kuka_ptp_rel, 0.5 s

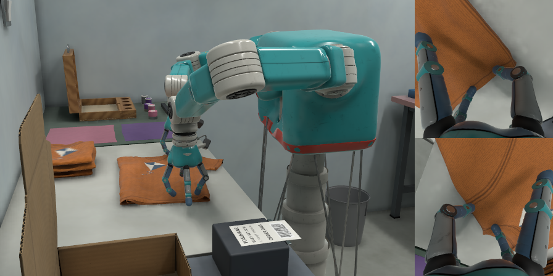R joints 71 40 -73 110 76 -86 81, 393 -112 25, -1 1 -100, 100 4 0, 45, tips 0 -29 123, 96 0 109, 0 29 123, -95 0 110. L joints 87 59 -99 118 -96 64 -100, 389 212 25, 0 0 -100, -100 -3 0, 45, tips 0 29 123, 96 0 109, 0 -29 123, -96 0 108. Torso joints 385. Base. Camera 442 1283 484, -10 -95 -28, -99 10 0

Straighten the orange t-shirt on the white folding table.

R: PTP_REL {A1 -0.93, A2 -0.44, A3 -0.69, A4 -0.71, A5 -1.20, A6 0.78, A7 -0.34}
R: GRIP(44.8)
L: PTP_REL {A1 -1.16, A2 -0.75, A3 -0.43, A4 -0.91, A5 -1.23, A6 -0.70, A7 0.05}
